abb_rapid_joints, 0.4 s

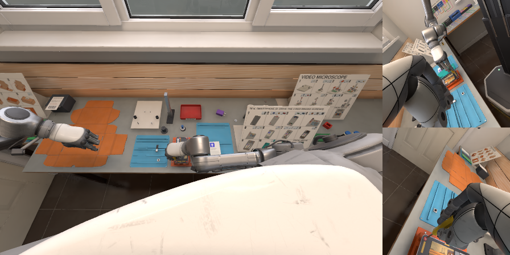R joints 12 34 -71 121 7 -53 18, 363 -9 112, 9 3 -100, 45 89 7, 4, tips 17 38 134, 26 59 135, 8 58 135, -11 38 70. L joints 53 78 -88 96 -38 57 67, 450 300 273, -6 -16 -98, 31 94 -17, 0, tips 23 -48 87, 19 -52 135, 6 -47 80, -11 -44 71. Torso joints 910. Base. Head -18 60. Camera 116 -19 828, 47 -16 -87, -31 -95 0
T_ROB_R: MoveAbsJ [12.3,34.1,-70.8,121.4,6.8,-53.2,18.1], vmax, fine, tool0;
T_ROB_R: g_MoveTo 4.0;
T_ROB_R: Set_thumb [16.6,38.1,133.5];
T_ROB_R: Set_index [26.0,58.9,135.2];
T_ROB_R: Set_middle [7.5,57.7,134.7];
T_ROB_R: Set_ring [-10.8,37.9,70.3];
T_ROB_L: MoveAbsJ [53.0,78.4,-87.8,95.6,-37.6,57.2,66.9], vmax, fine, tool0;
T_ROB_L: g_MoveTo 0.0;
T_ROB_L: Set_thumb [22.5,-47.8,86.5];
T_ROB_L: Set_index [18.8,-52.2,134.7];
T_ROB_L: Set_middle [6.2,-46.7,79.9];
T_ROB_L: Set_ring [-10.7,-43.5,71.1];
Set_torso [909.6];
Set_base [0.0,0.0,0.0];
Set_head [-18.1,59.9];

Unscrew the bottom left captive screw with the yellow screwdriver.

T_ROB_R: MoveAbsJ [37.8,42.0,-87.9,119.5,41.1,-36.7,-9.4], vmax, fine, tool0;
T_ROB_R: g_MoveTo 0.0;
T_ROB_R: Set_thumb [19.6,55.1,127.6];
T_ROB_R: Set_index [23.6,49.7,131.6];
T_ROB_R: Set_middle [6.3,47.9,129.9];
T_ROB_L: MoveAbsJ [53.0,78.4,-87.8,95.5,-37.5,57.4,66.8], vmax, fine, tool0;
T_ROB_L: Set_thumb [23.0,-47.8,86.6];
T_ROB_L: Set_index [18.2,-52.3,134.8];
T_ROB_L: Set_middle [6.2,-46.7,79.8];
T_ROB_L: Set_ring [-10.6,-43.5,71.0];
Set_head [-17.9,59.9];
